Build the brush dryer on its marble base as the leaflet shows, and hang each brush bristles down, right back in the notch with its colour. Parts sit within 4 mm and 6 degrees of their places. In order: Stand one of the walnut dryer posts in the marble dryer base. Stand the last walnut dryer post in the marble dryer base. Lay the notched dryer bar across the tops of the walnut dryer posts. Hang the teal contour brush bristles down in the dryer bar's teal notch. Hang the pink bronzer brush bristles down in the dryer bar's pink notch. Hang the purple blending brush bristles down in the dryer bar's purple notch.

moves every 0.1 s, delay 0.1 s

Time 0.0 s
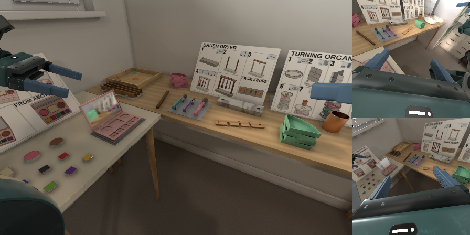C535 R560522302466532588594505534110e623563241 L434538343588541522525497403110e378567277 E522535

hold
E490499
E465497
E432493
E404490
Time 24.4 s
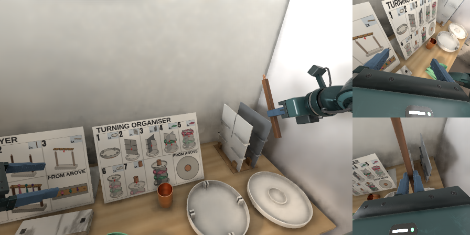C531 R580563360481563575597500525013e624516252 L415586316553558562576500435110e364536211 E486532

B486535501
B486537500
B485537500
B485537501
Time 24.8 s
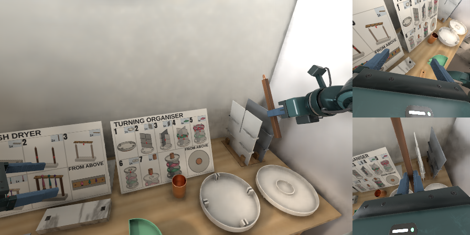C531 R580563360481563575597500525013e624516252 L415586316553558562576500435110e364536210 E486532

B485537501
B485537501
B486536500
B486533500
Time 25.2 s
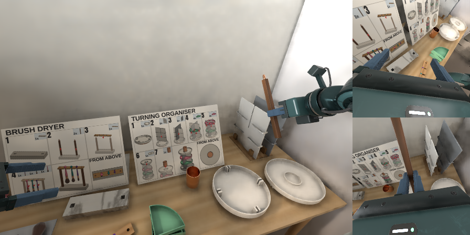C531 R580563360481563575597500525013e624516252 L415586316553558562576500435110e364536211 E486532

B487531501
B488530501
B489527500
B490524500
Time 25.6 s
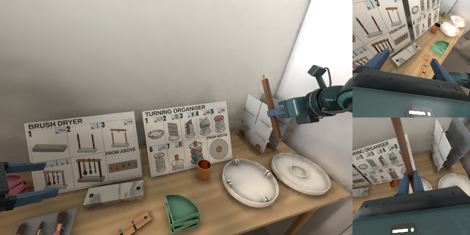C531 R580563360481563575597500525013e624516253 L415586316553557562576500435110e364536211 E486532

B492520500
L501500500 B494516500
B495513500
B497509501
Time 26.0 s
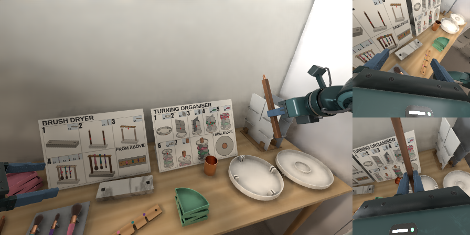C531 R580563360481563575597500525013e626516254 L415586316553557562576500435110e365536212 E486532

B498504501
hold
hold
hold
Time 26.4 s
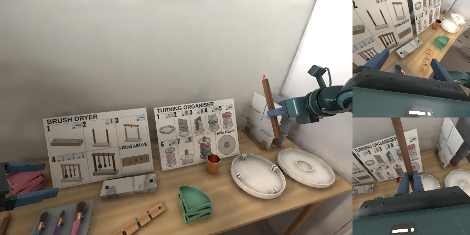C531 R580563360481563575597500525013e625516254 L415586316553558562576500435110e365536212 E486532

hold
E502501
E518511
E546528
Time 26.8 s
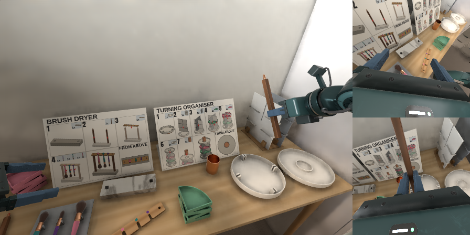C532 R581563360481563576597500524013e626516253 L415586317554558562575500434110e365536213 E486532

E573544
E585550
E574544
hold
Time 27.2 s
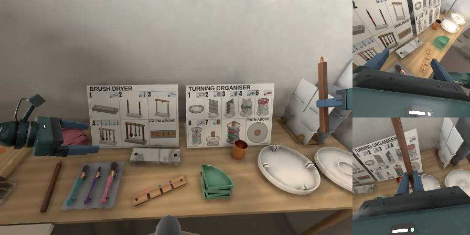C542 R616559332504563578600500495013e627512216 L445582339569558543553500415110e367532254 E503542

hold
hold
hold
hold
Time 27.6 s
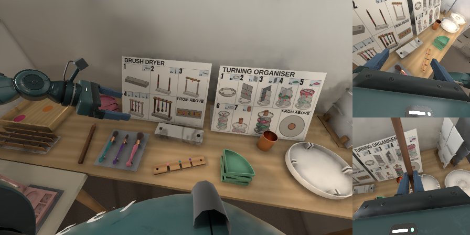C546 R627557319513563577599500484013e625510203 L458581345574558535543500410110e370531270 E510546

hold
hold
R495508504500495502500
R489517510500490504500
R484525514501486506500
